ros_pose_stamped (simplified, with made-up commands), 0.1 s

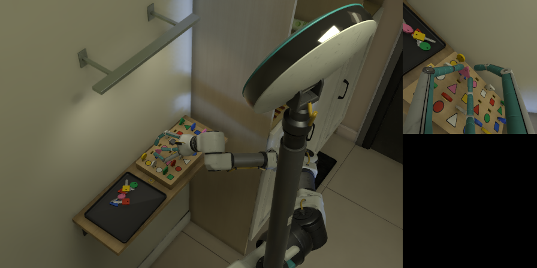R 698 -109 93, 74 30 -60, 49 -86 16, 31, tips 0 -24 199, 16 9 199, -20 13 200. Base. Camera -318 538 1514, 51 -43 -74, -62 -78 3
pose: {position: {x: 0.6977, y: -0.1093, z: 0.0931}, orientation: {x: -0.856, y: -0.265, z: -0.443, w: 0.041}}
gripper: {position: 0.0312}
thumb: {thumb_x: 0.0000, thumb_y: -0.0239, thumb_z: 0.1995}
index: {index_x: 0.0163, index_y: 0.0094, index_z: 0.1989}
middle: {middle_x: -0.0196, middle_y: 0.0126, middle_z: 0.2000}
base: {forward: 0.0000, left: 0.0000, turn_left: 0.000}

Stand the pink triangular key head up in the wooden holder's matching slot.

pose: {position: {x: 0.6975, y: -0.1088, z: 0.0908}, orientation: {x: -0.856, y: -0.264, z: -0.444, w: 0.040}}
gripper: {position: 0.0274}
thumb: {thumb_x: 0.0000, thumb_y: -0.0217, thumb_z: 0.1991}
index: {index_x: 0.0156, index_y: 0.0095, index_z: 0.1992}
middle: {middle_x: -0.0170, middle_y: 0.0097, middle_z: 0.1992}
base: {forward: 0.0000, left: 0.0001, turn_left: 0.000}
